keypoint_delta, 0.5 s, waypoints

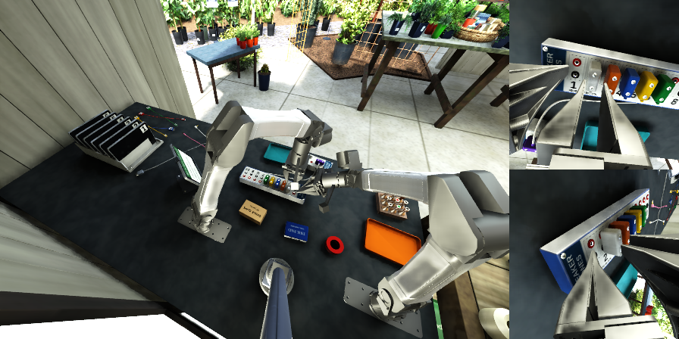R 174 587 355, -74 59 31, -55 -80 24, 0. L 135 558 373, -1 100 0, -92 -1 39, 21. Camera 639, 0 79 62, 100 0 0

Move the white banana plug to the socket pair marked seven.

R498508503502501502502501502 L500519500500501500500501500
